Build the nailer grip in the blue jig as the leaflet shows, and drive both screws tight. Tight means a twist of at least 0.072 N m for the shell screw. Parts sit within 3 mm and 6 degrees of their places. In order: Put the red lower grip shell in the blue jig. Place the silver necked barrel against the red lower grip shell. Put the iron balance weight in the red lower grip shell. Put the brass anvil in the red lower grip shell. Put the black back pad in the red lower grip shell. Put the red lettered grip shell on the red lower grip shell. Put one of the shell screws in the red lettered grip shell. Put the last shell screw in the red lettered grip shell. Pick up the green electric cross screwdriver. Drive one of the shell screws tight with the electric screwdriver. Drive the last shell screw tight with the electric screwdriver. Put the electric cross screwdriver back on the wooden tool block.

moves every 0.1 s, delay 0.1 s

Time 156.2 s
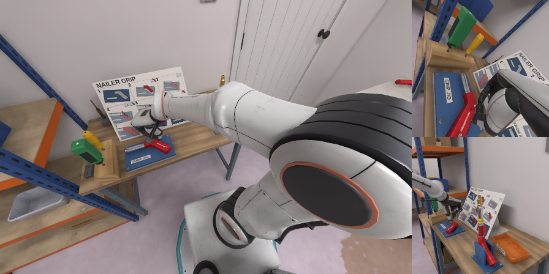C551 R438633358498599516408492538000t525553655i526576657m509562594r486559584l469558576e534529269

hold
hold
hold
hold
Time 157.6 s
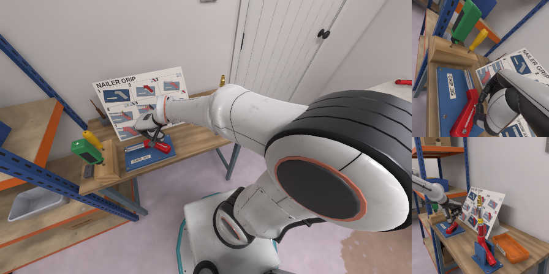C551 R439636358499599516407493537000t525553655i526576657m509562594r486559584l469558576e533529271

R500501501
hold
R501501500t501504498
hold
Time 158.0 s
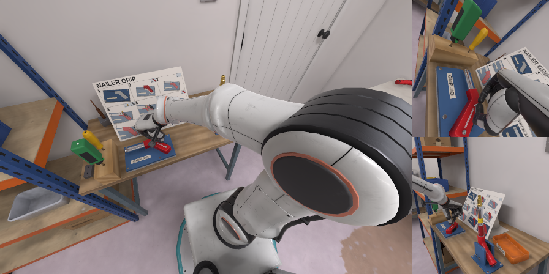C551 R439637359499599516408493537000t525553655i526576657m509562594r486559584l469558576e532529271

hold
hold
R501497500
R501495500
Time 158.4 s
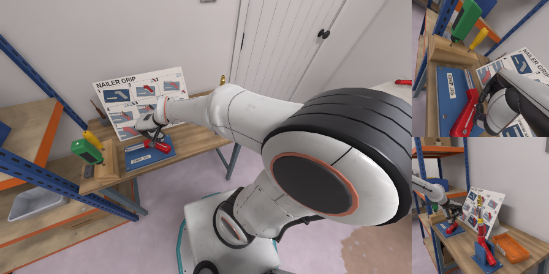C551 R439637359499599516408493537000t525553655i526576657m509562594r486559584l469558576e532529271

R500494500
R500494500
hold
hold
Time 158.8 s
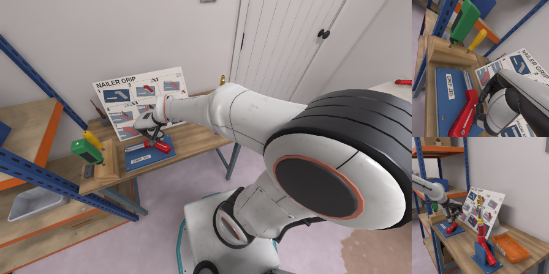C551 R438635359499599516408493537000t525553655i526576657m509562594r486559584l469558576e533529271

hold
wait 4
R502500498
R503501497
R502501498
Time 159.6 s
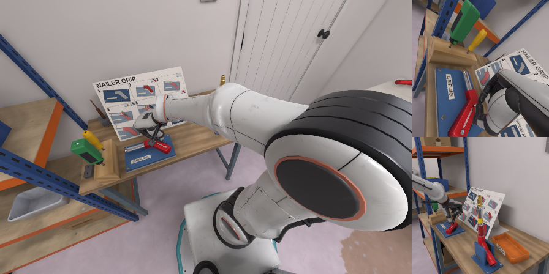C551 R439635358499599516408493537000t525553655i526576657m509562594r486559584l469558576e533529270

R501501501
R500502502
hold
R500501501
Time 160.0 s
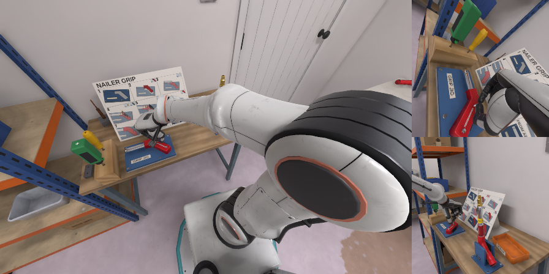C551 R439636358499599516407493537000t525553655i526576657m509562594r486559584l469558576e533529271

R500501501
R500502501
hold
R501501500
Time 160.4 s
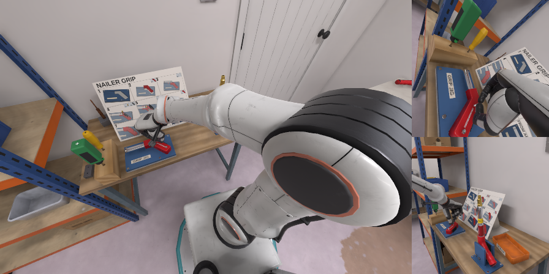C551 R439637359499599516408493537000t525553655i526576657m509562594r486559584l469558576e532529271

R501500500
hold
hold
R500500499
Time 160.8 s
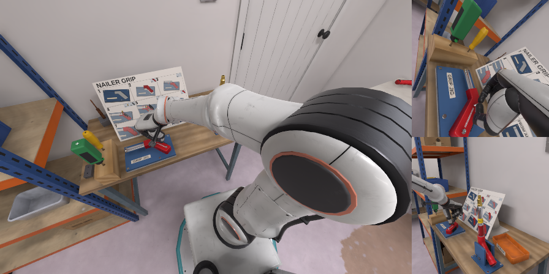C551 R439637359499599516408493537000t525553655i526576657m509562594r486559584l469558576e532529271

R500502499
R500503499
R500503499
R500504499
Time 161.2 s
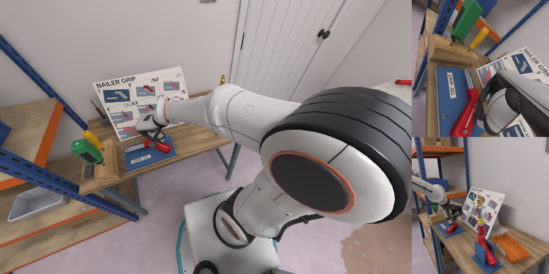C551 R438638359499599516408493537000t525553655i526576657m509562594r486559584l469558576e532529272

R501504499t500504497
R501503500
R501502500
hold
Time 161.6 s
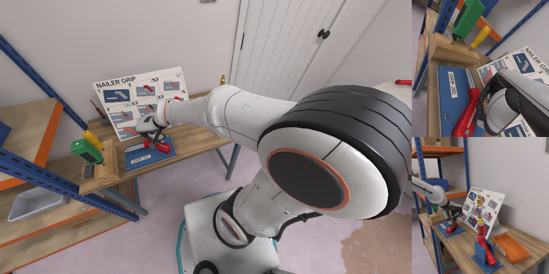C551 R438640358499599516407493537000t525553654i526576657m509562594r486559584l469558576e531529272

Rt500503499
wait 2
Rt500501500i500498499
Rt500500499i500500499
Rt500499500i500501500
Rt500498500i500502500
Rt500497500i499503500m500500501r500500501
Rt500492500i499510499m500499504r500500503l501498503
